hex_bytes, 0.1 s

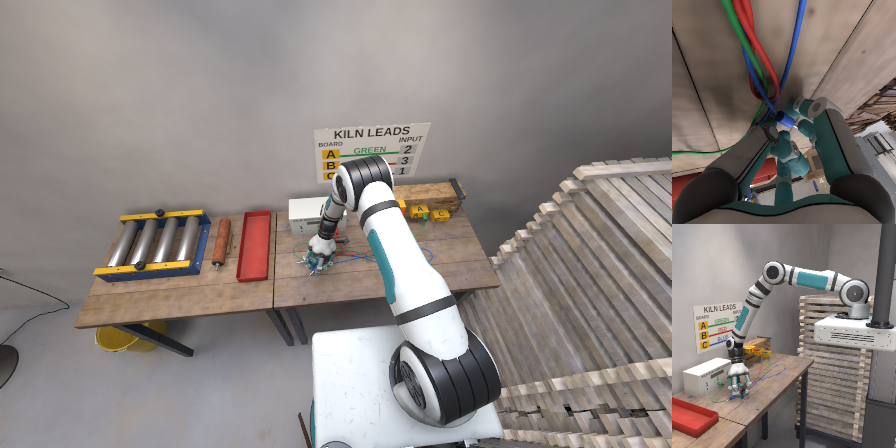R -75 957 498, -24 90 -37, -51 -44 -74, 38, tips 0 28 100, 17 -7 146, 16 21 146, -15 21 146, -16 -6 146. Base. Camera 974, 0 81 59, 100 0 0

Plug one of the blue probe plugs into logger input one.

800800800800800800C338008008007A68407D380080080080080080085B8447CC800800800
